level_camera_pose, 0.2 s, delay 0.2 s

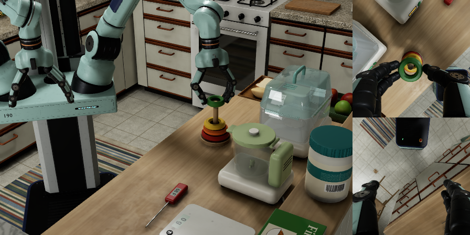R -450 700 1383, 0 100 0, 98 0 18, 152, tips 0 -92 177, 15 90 178, -15 90 178. L 112 770 1497, 7 98 -16, -98 4 -19, 54, tips 0 39 177, 15 -37 178, -15 -38 178. Camera 939, -1 49 87, 100 3 0
R387675596500600500598500518152t500500500i500500500m500500500 L528692624507598484402504481054t500500500i500500500m500500500

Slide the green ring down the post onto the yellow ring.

R388675596 L527692623507598484402504481039t500492499i500507499m500506499
